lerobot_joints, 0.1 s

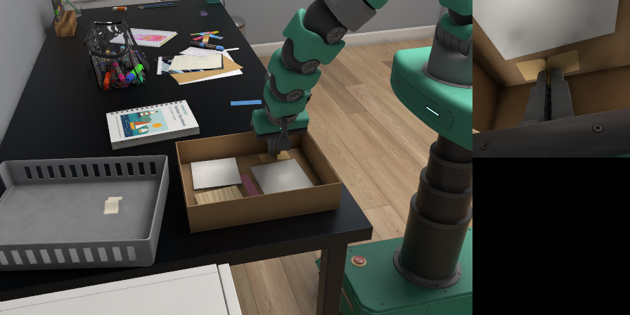R joints 1 13 -29 26 36 14 94, 498 36 762, 1 -39 -92, 100 3 0, 3. Torso joints 260. Camera 741 902 1326, -15 -82 -55, -98 20 -4
{"j1.pos": 0.5, "j2.pos": 13.0, "j3.pos": -28.7, "j4.pos": 26.3, "j5.pos": 36.2, "j6.pos": 13.7, "j7.pos": 94.3, "grip.pos": 3, "t1.pos": 259.9}

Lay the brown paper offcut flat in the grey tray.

{"j1.pos": 0.4, "j2.pos": 12.4, "j3.pos": -28.4, "j4.pos": 26.3, "j5.pos": 35.9, "j6.pos": 14.2, "j7.pos": 93.7, "grip.pos": 4, "t1.pos": 260.0}
